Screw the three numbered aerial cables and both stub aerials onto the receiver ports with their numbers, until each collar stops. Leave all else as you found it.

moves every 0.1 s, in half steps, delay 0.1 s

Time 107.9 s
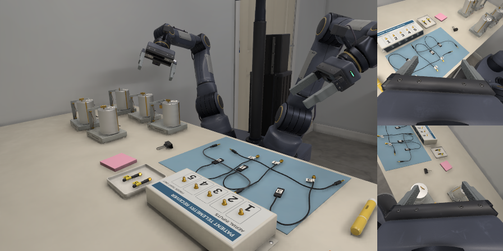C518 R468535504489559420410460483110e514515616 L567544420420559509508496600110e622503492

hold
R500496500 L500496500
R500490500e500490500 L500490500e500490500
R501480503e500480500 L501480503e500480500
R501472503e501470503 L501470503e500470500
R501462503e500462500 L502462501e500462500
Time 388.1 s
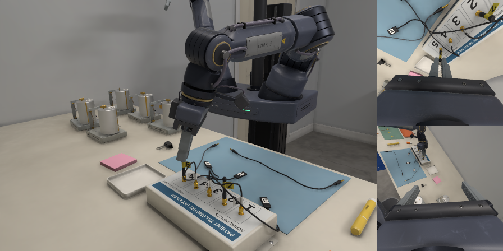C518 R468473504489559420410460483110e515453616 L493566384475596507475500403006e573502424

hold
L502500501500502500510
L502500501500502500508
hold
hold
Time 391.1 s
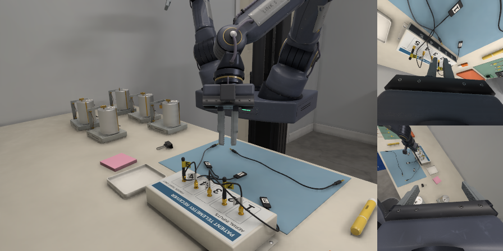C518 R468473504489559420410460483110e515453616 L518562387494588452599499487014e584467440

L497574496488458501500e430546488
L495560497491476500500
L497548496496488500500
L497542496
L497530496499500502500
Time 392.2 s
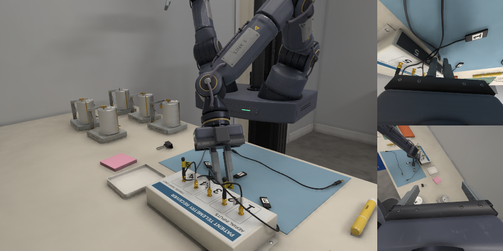C518 R468473504489559420410460483110e515453616 L517583385508584446599500514014e566480436

L498518495
L499514497
L500508500
L502506501
L502504501
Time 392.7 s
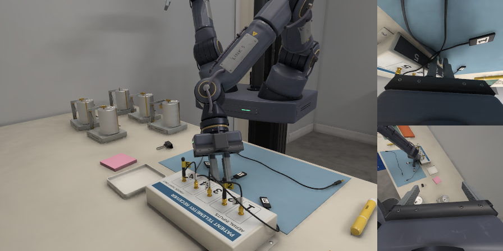C518 R468473504489559420410460483110e515453616 L516587384508584446599500514014e564483435

hold
hold
L502498501500500500486
hold
hold
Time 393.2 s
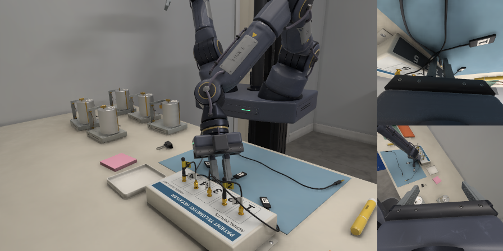C518 R468473504489559420410460483110e515453616 L516588384508584446599500514014e564484435

hold
hold
hold
hold
hold
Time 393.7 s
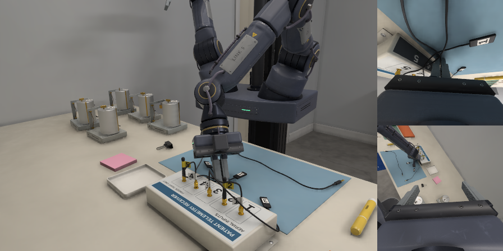C518 R468473504489559420410460483110e515453616 L516588384508584446599500514002e564484435

L505496504
L510490507
L522484513500498500500
L533482519
L546484525500496500500
L555486525500492500500
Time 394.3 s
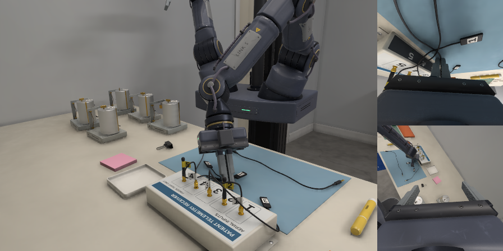C518 R468473504489559420410460483110e515453616 L520585387508584446599500515002e567479436

L562490524500490500500e534474503
L565494523500492500500
L566496519500492500500
L567496517500492500500
L565498514500494500500
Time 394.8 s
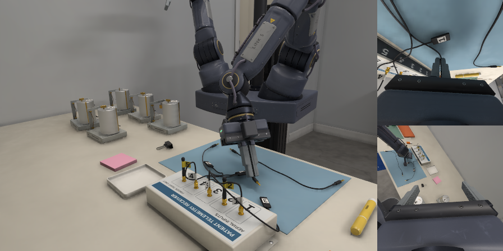C518 R468473504489559420410460483110e515453616 L538583393512584446597500522002e577471439

L561498512500496500500
L545498509501496498500
L529500505
L514500503500498500500
hold
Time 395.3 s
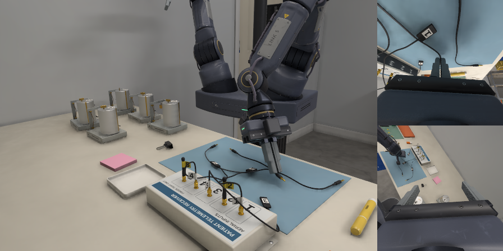C518 R468473504489559420410460483110e515453616 L549583395514584447597500526002e581468439

hold
L501498503
hold
L500498500500502500500
L496500498500510500500
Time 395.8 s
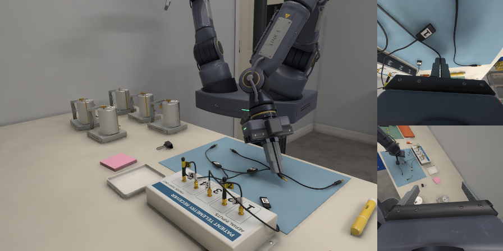C518 R468473504489559420410460483110e515453616 L550583395514584447597500526002e581468440

L493500496500518500500
L486500493500534500500
L478502491500548500500
L474502489500556500500
L472502489500562500500
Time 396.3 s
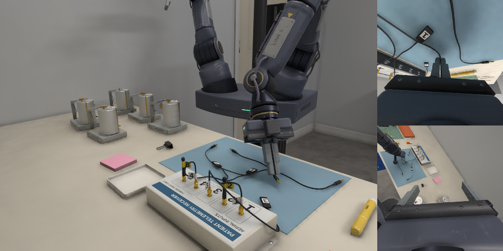C518 R468473504489559420410460483110e515453616 L546583394502584445600500503002e584467439

L470502489499562502500
L467502490501562503500
L465502490502562501500
L465504490500562500500
L464504491500556500500
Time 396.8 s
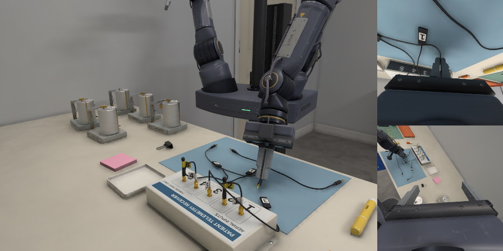C518 R468473504489559420410460483110e515453616 L538584390471584454585500447002e590468437

L468504493500550500500
L474506494499538502500
L482510496499524502500
L491510496500512500500
L496506498
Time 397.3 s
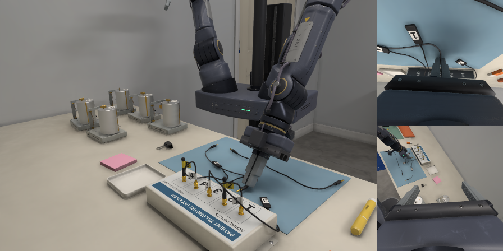C518 R468473504489559420410460483110e515453616 L530587388455584469557500418002e590472434

hold
hold
hold
L500500500500498500518
hold
hold
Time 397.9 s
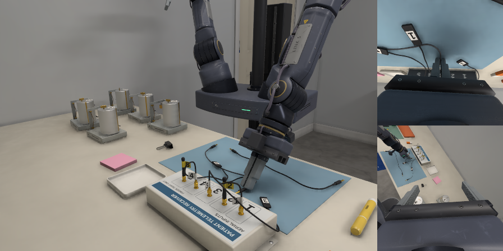C518 R468473504489559420410460483110e515453616 L529588388455584470556500417002e589473434

hold
hold
L501498503
hold
hold
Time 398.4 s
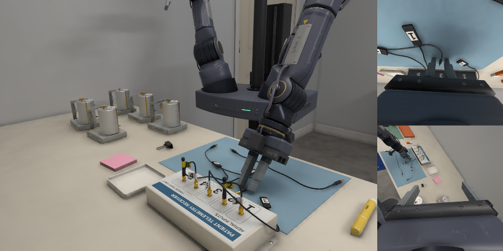C518 R468473504489559420410460483110e515453616 L529588388455584470556500417020e588473434

hold
L501496503
L501494503
L500490500
L500480500
